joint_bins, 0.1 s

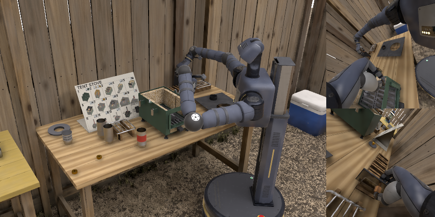R joints 84 84 -85 48 130 -79 -80, 449 -662 832, 5 4 -100, 77 63 7, 31, tips 15 23 124, 20 69 125, 4 69 125, -13 69 122, -28 69 109. L joints 85 27 -58 109 112 -80 -21, 377 -17 989, -4 -9 -100, 28 96 -10, 0, tips 14 -38 124, 18 -48 125, 6 -44 70, -10 -41 62, -22 -40 56. Torso joints 534. Base. Camera 414 1805 1836, 7 -89 -46, -100 -8 1

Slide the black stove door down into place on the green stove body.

134 131 133 138 120 126 144 42 127 127 129 128 128 128 128 128 128 128 128 128 128 128 128 128 128 128 128 128 128 128 0 128 128 128 128 128 128 128 128 128 127 128 127 128 128 128 128 128 128 128
